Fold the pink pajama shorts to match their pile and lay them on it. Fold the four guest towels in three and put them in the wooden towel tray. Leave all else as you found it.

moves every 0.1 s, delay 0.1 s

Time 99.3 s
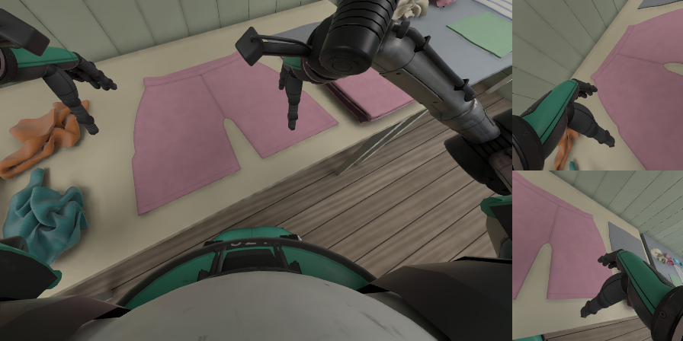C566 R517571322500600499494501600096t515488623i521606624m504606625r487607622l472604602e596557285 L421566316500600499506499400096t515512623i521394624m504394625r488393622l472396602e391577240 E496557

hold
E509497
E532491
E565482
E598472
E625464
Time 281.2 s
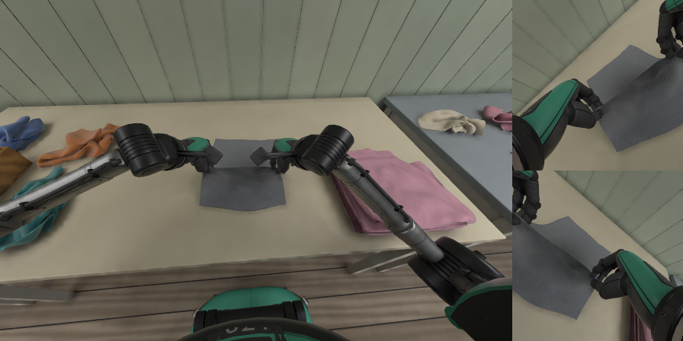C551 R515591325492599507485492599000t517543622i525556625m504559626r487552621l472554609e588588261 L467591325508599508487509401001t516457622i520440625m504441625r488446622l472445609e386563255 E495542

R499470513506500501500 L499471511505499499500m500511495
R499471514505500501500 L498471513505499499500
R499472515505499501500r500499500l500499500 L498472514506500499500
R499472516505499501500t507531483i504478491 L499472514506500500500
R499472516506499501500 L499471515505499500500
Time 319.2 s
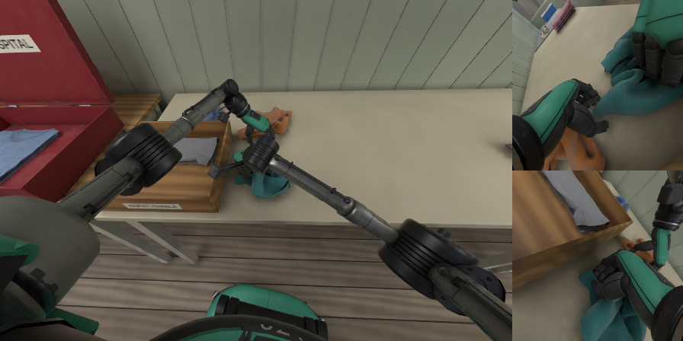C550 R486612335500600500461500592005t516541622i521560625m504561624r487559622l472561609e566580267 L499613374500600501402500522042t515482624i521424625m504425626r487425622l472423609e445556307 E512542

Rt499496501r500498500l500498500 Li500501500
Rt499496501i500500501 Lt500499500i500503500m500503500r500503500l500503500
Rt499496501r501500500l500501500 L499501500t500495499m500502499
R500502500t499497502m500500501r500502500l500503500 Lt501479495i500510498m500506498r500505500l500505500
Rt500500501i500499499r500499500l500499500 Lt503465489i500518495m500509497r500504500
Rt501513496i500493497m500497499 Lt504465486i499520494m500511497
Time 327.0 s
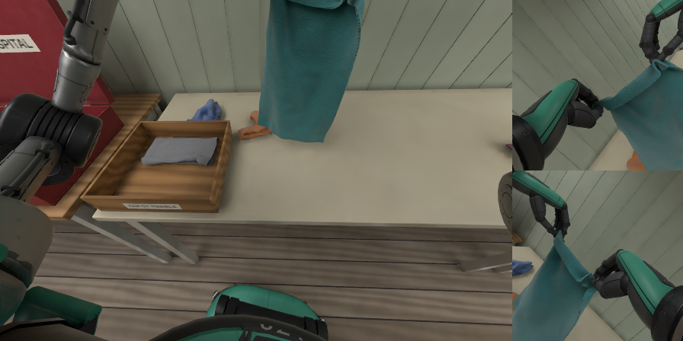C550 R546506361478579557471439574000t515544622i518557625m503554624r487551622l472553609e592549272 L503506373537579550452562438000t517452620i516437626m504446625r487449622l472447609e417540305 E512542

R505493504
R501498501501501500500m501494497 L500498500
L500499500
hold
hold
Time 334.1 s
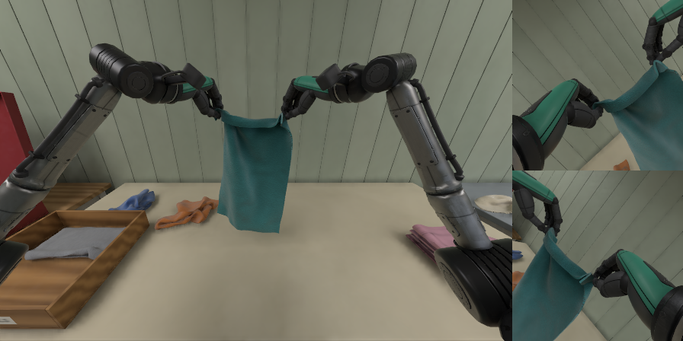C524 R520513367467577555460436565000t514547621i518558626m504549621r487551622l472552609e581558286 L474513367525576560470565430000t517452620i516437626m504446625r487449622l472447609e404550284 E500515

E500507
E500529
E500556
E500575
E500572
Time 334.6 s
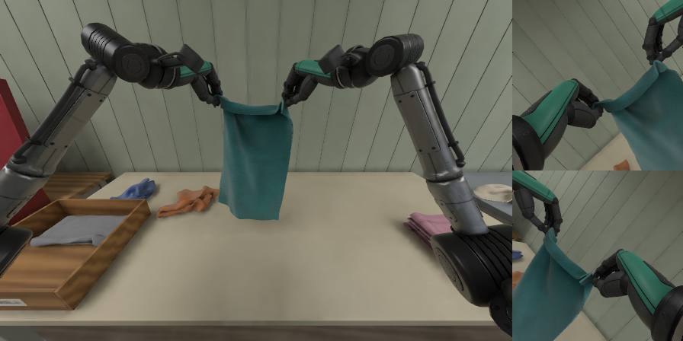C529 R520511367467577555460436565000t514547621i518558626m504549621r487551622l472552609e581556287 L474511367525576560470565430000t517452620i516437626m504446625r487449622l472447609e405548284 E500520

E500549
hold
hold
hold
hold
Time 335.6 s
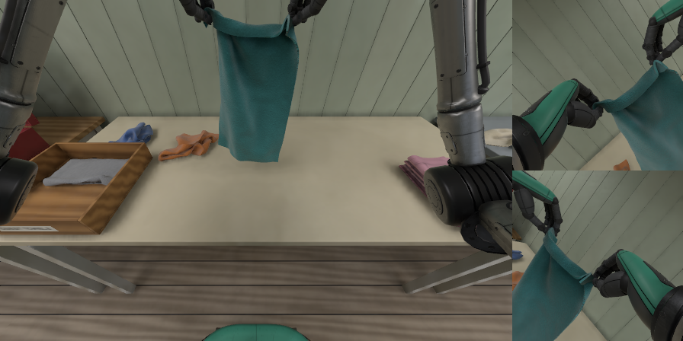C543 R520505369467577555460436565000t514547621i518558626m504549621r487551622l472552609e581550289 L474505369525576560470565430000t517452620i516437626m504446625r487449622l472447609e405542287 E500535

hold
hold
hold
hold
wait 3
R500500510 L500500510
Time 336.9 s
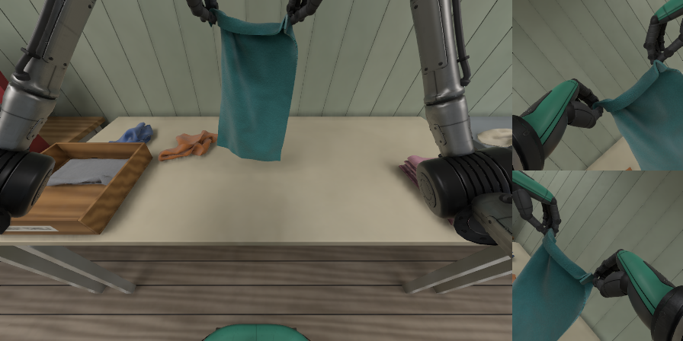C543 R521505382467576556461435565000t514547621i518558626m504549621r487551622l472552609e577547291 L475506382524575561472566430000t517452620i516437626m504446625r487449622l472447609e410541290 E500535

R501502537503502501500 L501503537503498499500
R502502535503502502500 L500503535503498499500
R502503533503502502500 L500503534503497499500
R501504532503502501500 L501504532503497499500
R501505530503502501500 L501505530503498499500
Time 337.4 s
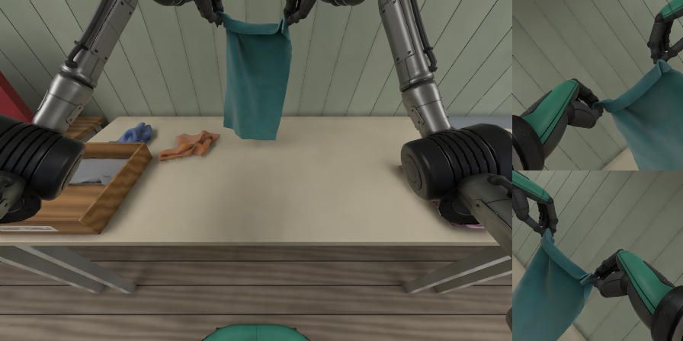C543 R522507401467573560465431564000t514547621i518558626m504549621r487551622l472552609e568540295 L475507402523573565475569432000t517452620i516437626m504446625r487449622l472447609e422537295 E500535

R501507529502502501500 L500508529502498499500
R502515529 L499516528
R501524527 L499525526
R501530519 L499530520
R501531510500501500500 L500531510500500500500
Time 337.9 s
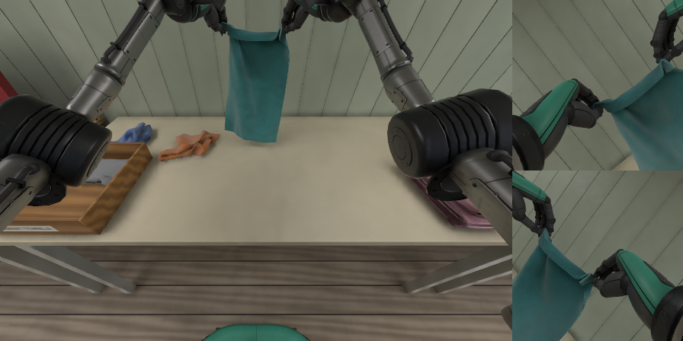C543 R523514417467571562467430563000t514547621i518558626m504549621r487551622l472552609e558529296 L475514417522571566477570432000t517452620i516437626m504446625r487449622l472447609e432533297 E500535

R501530497499501499500 L499530496499500500500
R501527486498501499500 L500527485498499501500e478526495
R500527476498500499500 L499526476497499501500
R500526470498500499500 L500525471497500501500
R499527467497500498500 L500526468497500501500
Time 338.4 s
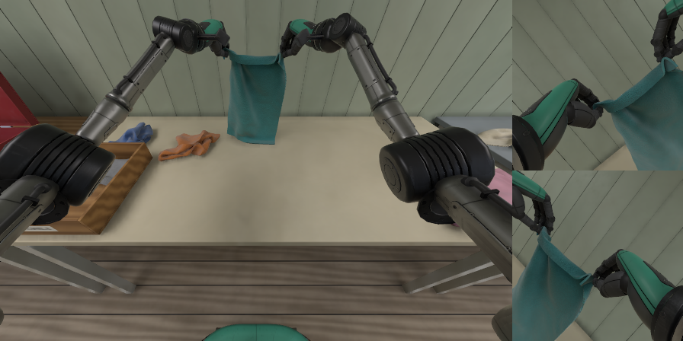C544 R523530414469573561467432565000t514547621i518558626m504549621r487551622l472552609e563545295 L475530414521573565477568431000t517452620i516437626m504446625r487449622l472447609e426543295 E500535

R499526467497500498500 L500526467497500501500
R500526468496499499500 L500526468496500500500
R500526470496499499500e519526484 L500526471496500500500
R500525472496500499500e518522484 L500525472496500501500
R500525473497500498500e515521483 L500525473496501502500
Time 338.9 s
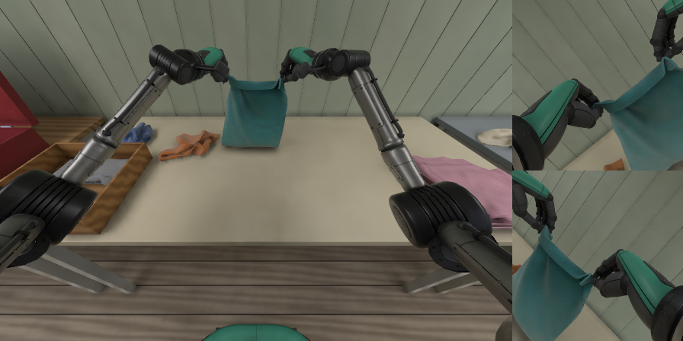C543 R523544397471577557465436568000t514547621i518558626m504549621r487551622l472552609e574564287 L475544398520577561476564427000t517452620i516437626m504446625r487449622l472447609e414558288 E500535

R500525473497499498500 L499524473496501501500
R500525473496499498500 L499525473496500501500
R500525473496500499500 L500525473496500501500
R500525473496500499500 L501524473497500501500
R501525473496500498500 L500525473496500501500
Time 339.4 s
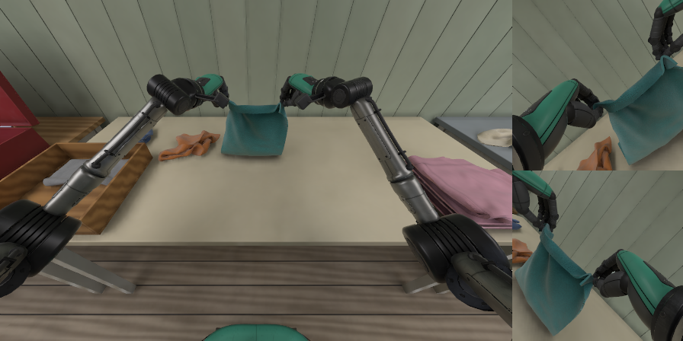C543 R522557383473580553463441572000t514548621i518558626m504549621r487551622l472552609e581575277 L475558383519581556474559424000t517452620i516437626m504446625r487449622l472447609e407566280 E500535

R500525472497500498500 L500525472496500501500e486508484
R500525472497500498500 L500525472496500501500
R500525473497499498500 L500525473496500501500
R500524473496499499500 L500525474497500501500
R500525473496500499500 L501525473497500502500
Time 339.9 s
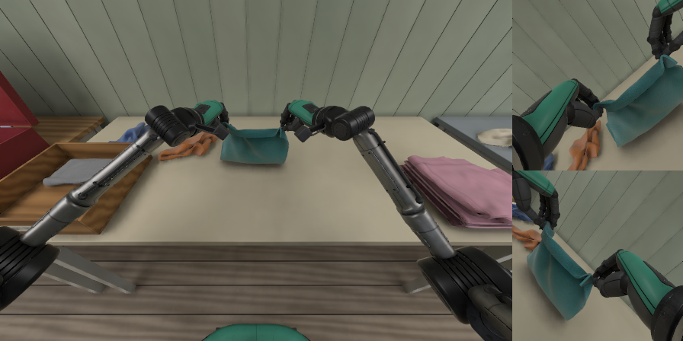C543 R523571368475584549461446574000t514548621i518558626m504549621r487551622l472552609e587583266 L475571369517584551474554420000t517452620i516437626m504446625r487449622l472447609e400572270 E500535

R500525473497500498500 L501525473497500501500
R499526473498500498500 L500525473497500501500
R499526474497500499500 L500526474497500501500
R500526474497500499500 L500526473497500501500
R500525474497500499500 L500526473497500501500
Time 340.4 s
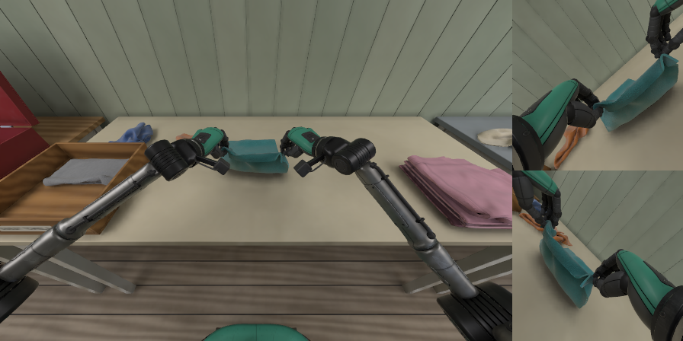C543 R522584354477587544460450577000t514548621i518558626m504549621r487551622l472552609e591589254 L475584354516587547473550418000t517452620i516437626m504446625r487449622l472447609e395577260 E500535

R500524474498500498500 L500525475497500501500
R500520479498500499500 L501520480497500501500
R500514486498499499500 L501514486
R500507493 L500507493
Le497496500
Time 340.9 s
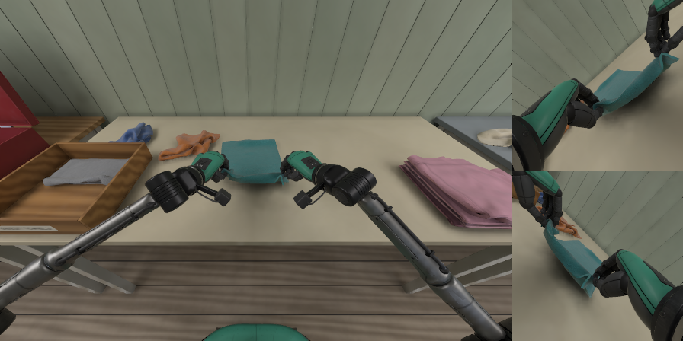C543 R522596342479589541459454579000t514548621i518558626m504549621r487551622l472552609e594592242 L475596343514589544472546416000t517452620i516437626m504446625r487449622l472447609e392579252 E500535

L500500499499500500500
L500499500
hold
hold
hold
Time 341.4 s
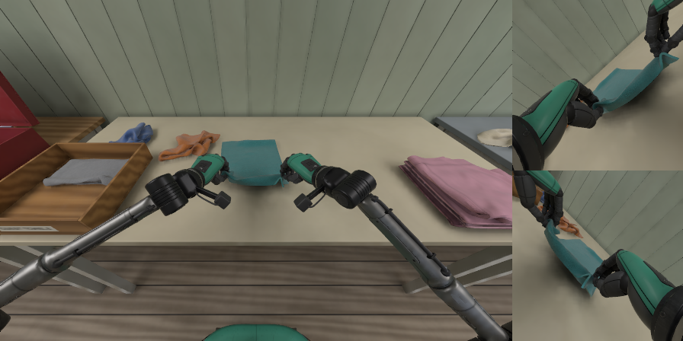C543 R522596341479589540459454579000t514548621i518558626m504549621r487551622l472552609e594592242 L474596342514589543472545415000t517452620i516437626m504446625r487449622l472447609e391578252 E500535

R500500494499500500500 L500500493
R500500487 L500501487499500501500
R500502481499501499500 L500502481498500501500
R500503478498501499500 L500502479
R500505479497500499500 L500504479498500501500
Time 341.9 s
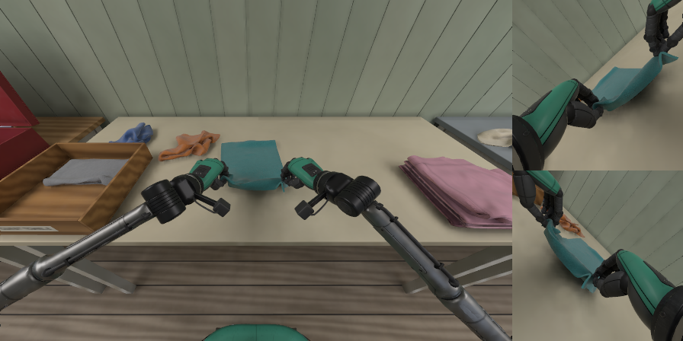C543 R522597336480590539459456580000t514548621i518558626m504549621r487551622l472552609e595592239 L474597336514590541472544415000t517452620i516437626m504446625r487449622l472447609e390578250 E500535

R499506482 L500506481497500501500
R500508485498500498500 L500508485
R500509487498500498500 L500509487498500501500
R500510490497500499500 L500509490497500501500
R499510493497500499500 L501510493497500501500i503527490
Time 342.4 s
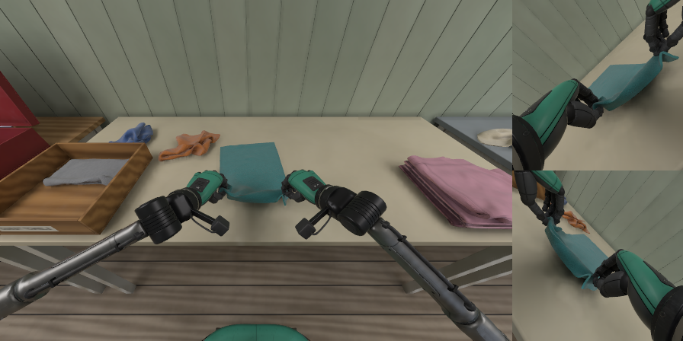C543 R522601327482592536458460581000t514548621i518558626m504549621r487551622l472552609e597592232 L474601327513592538471540413000t517452620i516437626m504446625r487449622l472447609e387578245 E500535

R499511496 L500511496497500501500
R499511498498500498500 L500512498497500501500m500509495
R500513501497500498500 L500513501497500501500t499474485r500501500l500501500
R500514504496500498500 L500514504497500501500
R500513508496500499500 L500513508497500501500m501508496
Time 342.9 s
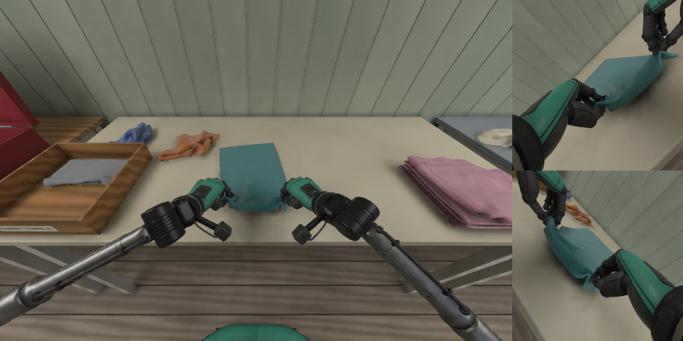C543 R522607326484594531457465583000t514548621i518558626m504549621r487551622l472552609e596593231 L474607326511594533470535411000t522453621i525439627m503447624r487449622l472447609e388579244 E500535

R500511510497500499500 L501511511497500501500m501508496l500501500
R500508510 L500507511
R500505508499500499500t505526485l500501500 L500505508498500500500
R500502504t503514492i502485493m500504501r500506501l499506501 L500502504499500500500t497485492i495517493m501501498r500494500l499494501
Rt501491501i502502499m500513503r500511500l499515501 L500500501t494508501i497500498m500488501r499483501l499487501
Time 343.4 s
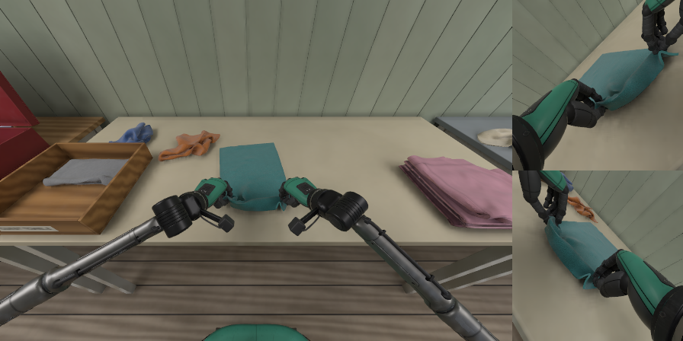C543 R522612330486595527457469585000t514548621i519559626m504550621r487551622l472553609e594593235 L474612331510595529470531410000t522453621i525439627m504448624r487450622l472448609e391581247 E500535

Rt500473503i502514499m500518503r500522501l500518500 Lt494525503i498489498m500481501r500480500l501482500
Rt500470503i500515499m500520503r501517500l501517499 Lt495529504i499487499m500483501l501484500
Rt500477502m500513501r501512499 Lt497523502m500487500r501491499l501491500
Rt500492500i500505500r500505499l501506499 Lt499509500i499495500m500494500r500495500l500493499
Rt500499500 Lt500501500
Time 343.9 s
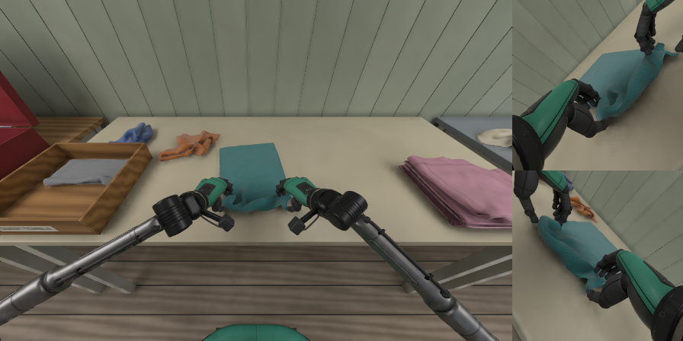C543 R522612330486595527456469585040t515519624i521575625m504573625r488573622l472575609e594593235 L474612331510595529470531410041t515482624i521425625m504426625r488428622l472427610e391581247 E500535

Ri500499500 Li500501500
hold
Ll500499500
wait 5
R500498500t500497500i500504500m500504500r500503500l500504500 L500498500t500503500i500497500m500497500r500496500l500497500
R501491500498500499500t500491500i500509500m500509500r500509500l501506501 L499491500498500501500t500508500i500491500m500491500r500491500l501494500
R503482501497500498500t500488500i500512500m500512500r500512500l500512500 L498482500496500501500t500512500i500488500m500489500r500488500l500489500
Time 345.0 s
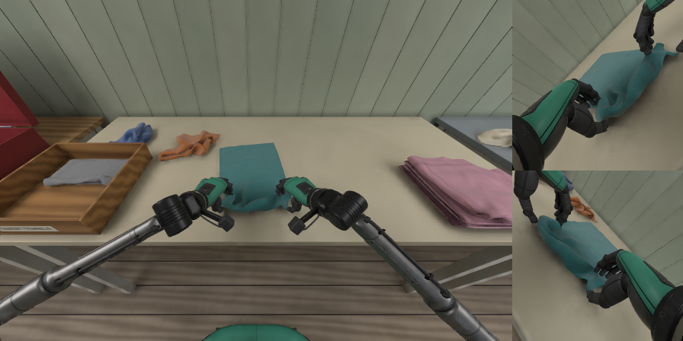C543 R522612330486595527456470585043t515518624i521576625m504576625r487577622l472579609e594593235 L474611331510595529470530410043t515483624i521424625m504423625r487423622l472421609e391581247 E500535

R505474501495500497500 L496474501494500502500l500491500
R506470501493500497500 L493470502493500502500e497486518
R506470503493503497500 L491470504493499502500e497486517
R505474507494507498500 L489473506494497502500e500489515
R503477513495509498500 L487476512495496501500e502491515
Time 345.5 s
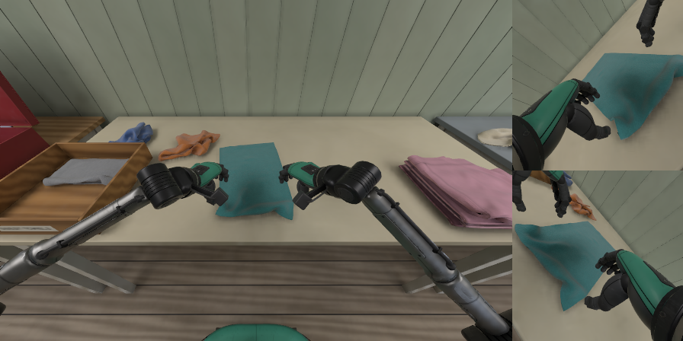C543 R525598331491598517458480589065t515507624i521587625m504587625r487587622l472590609e595590245 L471598332506598519470520407064t515493624i521414625m504414625r487413622l472411609e390575254 E500535

R503479520495510498500 L485479519495496501500e503491516
R503481527495510498500 L482482527495496501500
R502484530496510498500 L481484530495496501500
R501489525497508498500 L483489526496496501500
R501493519498505499500 L487493519498497501500
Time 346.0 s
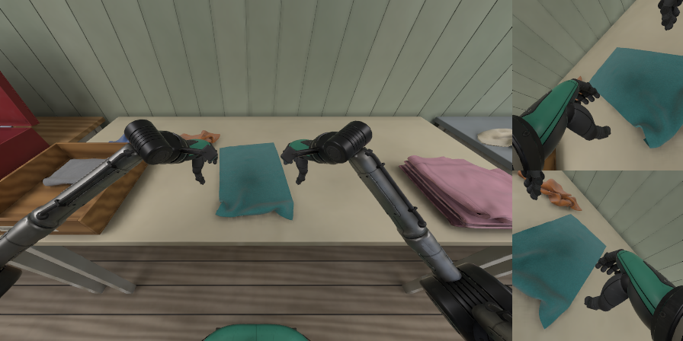C543 R527589343497599510474490596065t515507624i521587625m504587625r487587622l472590609e586587261 L462588343503599510477510403065t515493624i521414625m504414625r487413622l472411609e392571263 E500535

R501496510 L493496510
R501499503500501500500
hold
L500500499500500500500
L500500500
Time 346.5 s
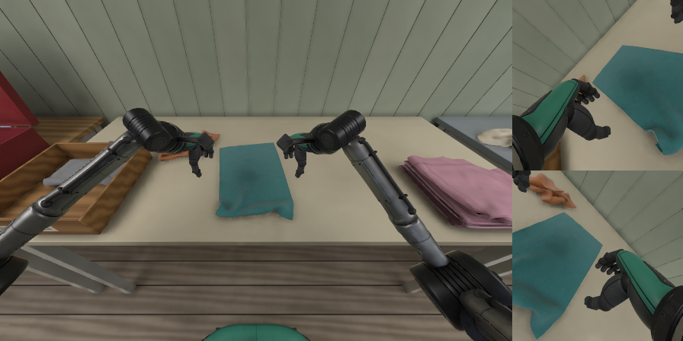C543 R527588347498600508477491597065t515507624i521587625m504587625r487587622l472590609e583585266 L460587347502600509478509403065t515493624i521414625m504414625r487413622l472411609e393570266 E500535

R499500502t500501500i500499500m500499500r500498500l500498500 L500500502t500498500i500501500r500501500l500501500
R497500511499500500500 L503500509500499500500m500501500
R494500523498499500500 L506501517499497499500
R491503535498499501500 L509504526498495498500
R489506542498499502500 L510507532497494498500
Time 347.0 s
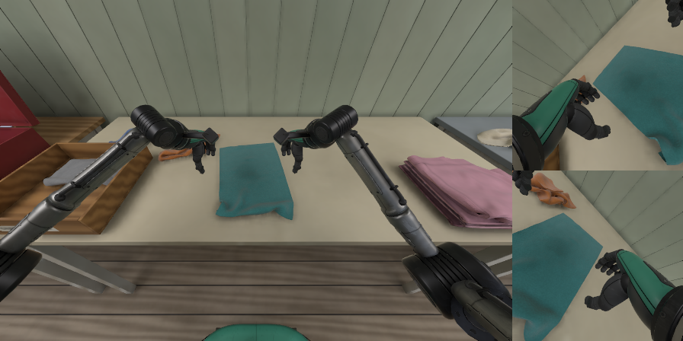C543 R525588353498600506476493597063t515508624i521586625m504586625r487586622l472588609e581584270 L461588352502600507481508402062t515492624i521414625m504414625r487414622l472412609e396570268 E500535

R489509542498498502500 L510510533497493498500
R489512539498498501500 L510512530497493498500
R490514535498499501500 L509515528498493498500
R492516532498499501500 L508517526498494498500
R493518529498498502500 L507519524498494498500
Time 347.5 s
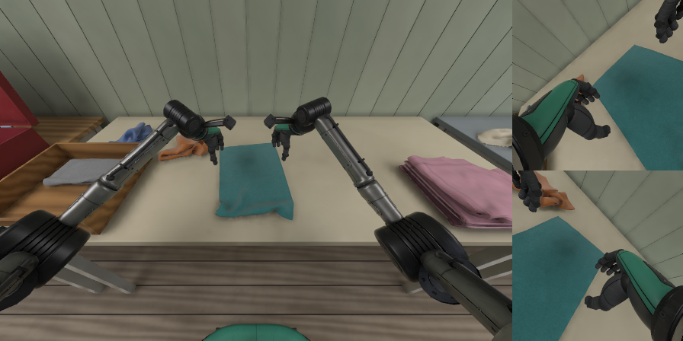C543 R520594373495600501474498597063t515508624i521586625m504586625r487586622l472588609e569577280 L467594368505600502493502400062t515492624i521414625m504415625r487414622l472412609e409571278 E500535

R494520526498499502500 L506521522498494499500
R495526522 L505526520499496499500
R495530518500500500500 L504530517
R497528512 L502528512501499500500
R498521508 L502521508
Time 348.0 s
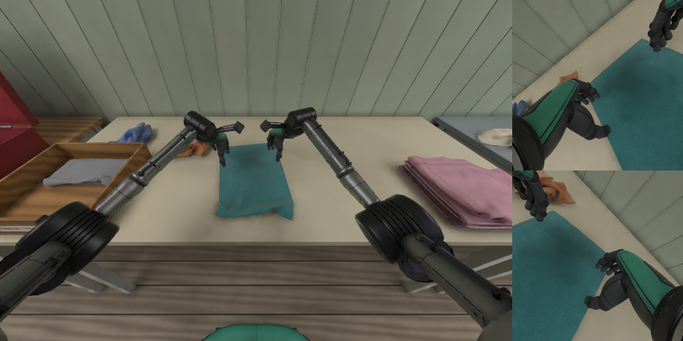C543 R517607385493600497472501596063t515508624i521586625m504586625r487586622l472588609e560571286 L470607378507600499499499400062t515492624i521414625m504415625r487414622l472412609e420571283 E500535

R500512503 L501512503
hold
hold
hold
R500500500 L500501500
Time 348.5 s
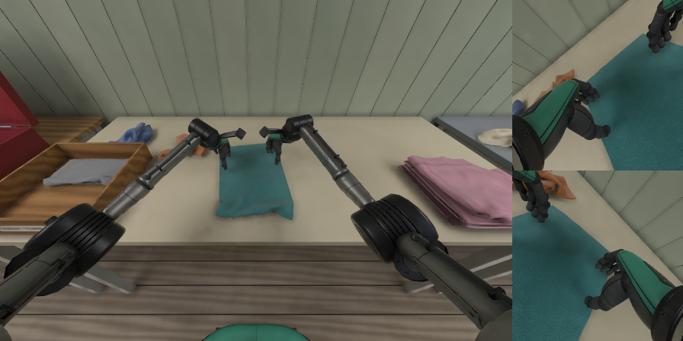C543 R517611386493600498472501596063t515508624i521586625m504586625r487586622l472588609e558571286 L470612380507600500500500400062t515492624i521414625m504415625r487414622l472412609e422573283 E500535

R500504500 L500504500
R499508500501500500500 L500507500
R499510500 L500509500
R500509500 L500509500
R500506500 L500507500
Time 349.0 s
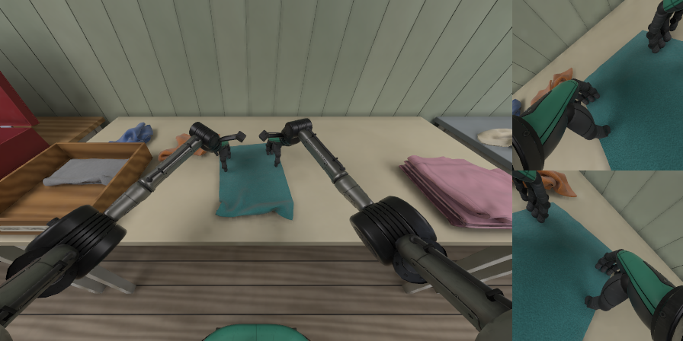C543 R517615386493600498472500596063t515508624i521586625m504586625r487586622l472588609e558572286 L470615380507600500500500400062t515492624i521414625m504415625r487414622l472412609e422574283 E500535

R500505500 L500506500
R500506500t500501501m500500501
L500505500m501500501r500500499
Lm501499501
R501505500
Rt500501500 Lt501499500
Ri500497500m500497500r500497500l500497500 Lt500497500i500503500m500502501r500503500l500503500
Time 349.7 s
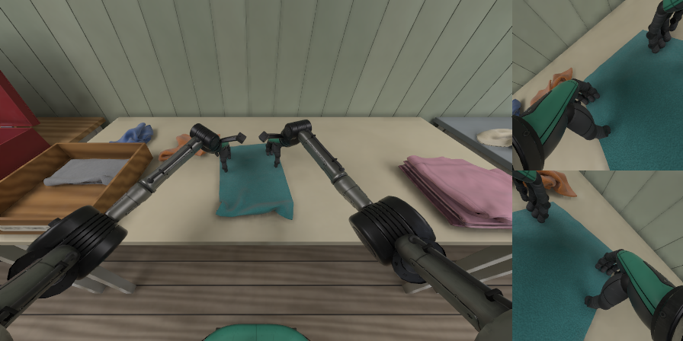C543 R517615387493600499473499596063t515508625i521586625m504585625r487586622l472588609e557572286 L470615381507600501500501400062t515492624i521415625m504415625r487414621l472412609e422574283 E500535

Rt500505500i500495500m500498500r500495500l500495500 L500504500t501489500i500506500m500503500r500506501l500506500
Rt501522498i499488500m500494500r500494500l500495500 Lt501477498i500512500m500506500l500506500
Rt502537493i499481498m500490499l500496500 Lt502471495i500514499m500509499r500505500l500504500
R501504500t503539490i499480497m500487498r500495500l500495500 L500505500i500512498m500510499r500507500l500506500
Rt502523493i500484497m500486498r500491500l500491500 Lt500492499i500508499m500509500r500509500l500509500
R501503500t500503500i500493499m500489500r500488500l500488500 Lt499503502i500504500r500510500l500509500
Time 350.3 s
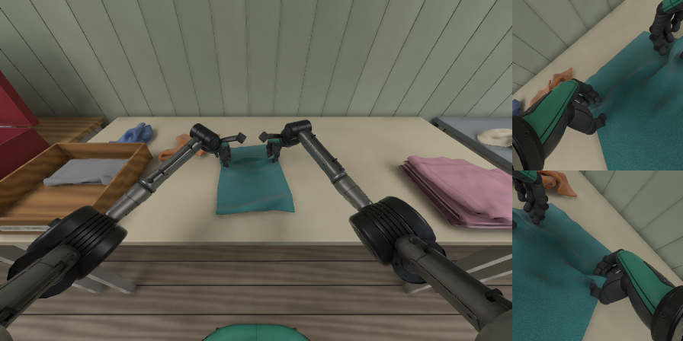C543 R517615387493600499472499596016t517540619i520566624m504576624r487578622l472580609e557572286 L470615380507600501500501400023t517465621i521429625m504423624r487422622l472420609e422574283 E500535

R501503499t499492504i500497501r500488500l500489500 Lt499506503m500504501r500508500l500507500
R501504499t498491504i500498501m500496501r500491500l500491500 Lt499506502m500503501r500506500l500506500
Rt499492503i500500501m500497501r500493500l500494500 L500505499r500505500
Rt499494502r500495500l500496500 Lt500504501m500502500r500504500l500503500
R501505499t499495502r500496500l500497500 L500505499499500500500t500504501l500502500
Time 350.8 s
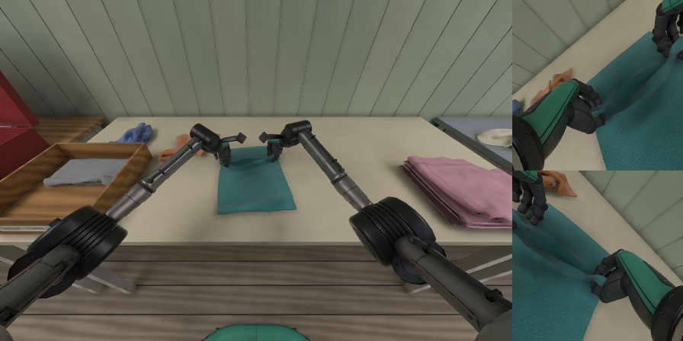C543 R517615387493600499472499596011t516537622i520561624m504565624r487564622l472564609e557572286 L470615381507600501500501400021t516468623i521433625m504431625r487433622l472432609e423574283 E500535

Ri501501501 Lt500504501i500499501m500500501
Rt500493501i501505501m500502501r500502500l500503501 Lt500506501i500497501m500498501r500498500l500497500
Rt499487501i501511501m500508501r500510500l500511501 Lt500511501i500493501m500494501r500492500l500491500
Rt499484502i500515501m500512501r500515500l500514500 Lt499513501i500491500m500492501r500490500l500488500
R501505500t500485501i500514501m500512501r500514500l501511500 Lt499512501i500492500m500492501r500490500l500490500
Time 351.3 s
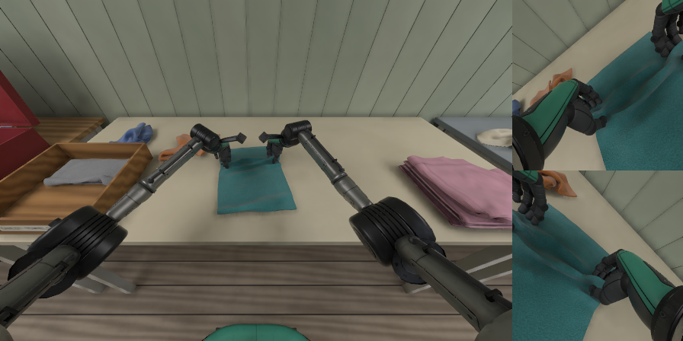C543 R517615387493600499472499596024t515528623i521566625m504568624r487566622l472569610e557572286 L470615381507600501500501400030t515474624i521429625m504429625r487430622l472428609e423574283 E500535

Rt500487501i500511500m500509501r500511499l501508499 Lt500510501i500494500m500493501r500492499
Rt500489501i500507500m500506501r500505499 Lt500508501i500496500r500494499
Rt500491501i500505500m500505501r500501500 Lt500507500i500497500m499495500r500497500
R501505500t500498500i500499500m500500501r500497500l500498500 Lt500501500i500502500m500501500r500502500l500503500
Rt500507499i500497500m500499500r500494500l500496500 Lt500494499m500501500r500508500l500505500
